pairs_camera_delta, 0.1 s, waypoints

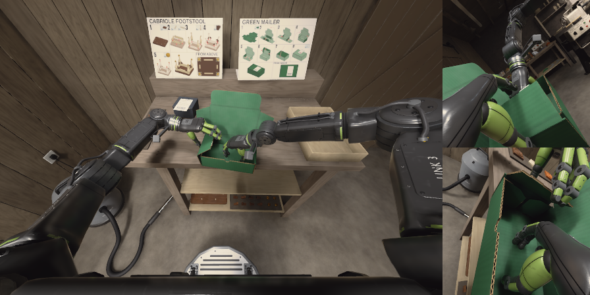R 59 44 669, 0 64 76, -85 -40 34, 56, tips 15 12 124, 24 83 125, 6 82 125, -10 40 66, -21 39 60. L -49 -27 626, 64 57 52, -76 33 57, 96, tips 15 13 123, 23 -101 126, 7 -100 126, -10 -40 65, -21 -39 58. Base. Head 0 49. Camera 1410, 0 -66 -75

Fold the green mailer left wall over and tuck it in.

R: position x=+3 y=+9 z=+8 rotation rx=-0.9 ry=-0.2 rz=+0.3 grip=-1 thumb thumb_x=+1 thumb_y=+0 thumb_z=+0 index index_x=+0 index_y=-2 index_z=+1 middle middle_x=+0 middle_y=+1 middle_z=+1 ring ring_x=+0 ring_y=+0 ring_z=+0 little little_x=+0 little_y=+0 little_z=-2 | L: position x=-6 y=-4 z=-4 rotation rx=-2.0 ry=+7.2 rz=-6.3 grip=-2 thumb thumb_x=+0 thumb_y=-5 thumb_z=+2 index index_x=-1 index_y=+1 index_z=+0 middle middle_x=-1 middle_y=+0 middle_z=+0 ring ring_x=+0 ring_y=+0 ring_z=+1 little little_x=+0 little_y=+0 little_z=+1 | base forward=+0 left=+0 turn_left=+0.0 | head pan=+0.3 tilt=-0.7
